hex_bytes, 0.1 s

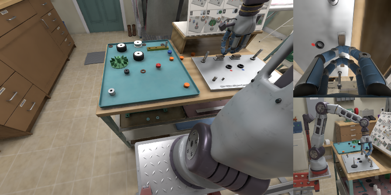R 406 261 469, 19 98 1, -9 1 100, 0, tips 19 -4 146, 18 6 146, -18 5 146, -18 -5 146. Base. Camera 317, 0 81 58, 100 0 0

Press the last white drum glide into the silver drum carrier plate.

8188038087FD81D801FF6800800800800800800800800800800800800800800800
